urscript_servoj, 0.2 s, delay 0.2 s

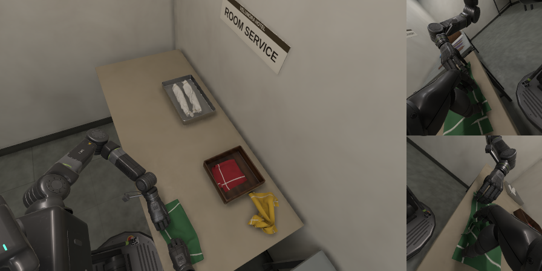R joints 27 38 -43 112 78 -70 -48, 334 -71 821, -1 13 -99, -6 99 14, 83, tips 15 -2 125, 21 96 126, 4 96 126, -13 97 122, -28 96 107. L joints 40 56 -69 120 85 -41 -41, 304 90 821, 2 -21 -98, -6 98 -21, 36, tips 15 -22 125, 21 -73 125, 4 -73 125, -13 -74 121, -27 -75 110. Torso joints 308. Base. Camera 341 -154 1875, 28 49 -82, 92 -39 8
servoj([0.4733, 0.6589, -0.7514, 1.9461, 1.3575, -1.2256, -0.8350]) # right
rq_move(35) # right
set_thumb([0.015, -0.002, 0.125]) # right
set_index([0.021, 0.096, 0.126]) # right
set_middle([0.004, 0.096, 0.126]) # right
set_ring([-0.013, 0.097, 0.122]) # right
set_little([-0.028, 0.096, 0.107]) # right
servoj([0.7016, 0.9776, -1.2046, 2.0865, 1.4853, -0.7228, -0.7237]) # left
rq_move(159) # left
set_thumb([0.015, -0.022, 0.125]) # left
set_index([0.021, -0.073, 0.125]) # left
set_middle([0.004, -0.073, 0.125]) # left
set_ring([-0.013, -0.074, 0.121]) # left
set_little([-0.027, -0.075, 0.110]) # left
set_torso([0.308])
set_base([0.000, 0.000, 0.0000])

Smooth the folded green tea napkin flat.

servoj([0.4708, 0.6589, -0.7502, 1.9451, 1.3606, -1.2231, -0.8386]) # right
rq_move(32) # right
set_thumb([0.016, -0.003, 0.124]) # right
set_little([-0.028, 0.097, 0.106]) # right
servoj([0.6876, 1.0072, -1.1966, 2.0821, 1.5279, -0.7152, -0.7755]) # left
rq_move(151) # left
set_thumb([0.016, -0.019, 0.125]) # left
set_index([0.021, -0.072, 0.125]) # left
set_ring([-0.012, -0.073, 0.121]) # left
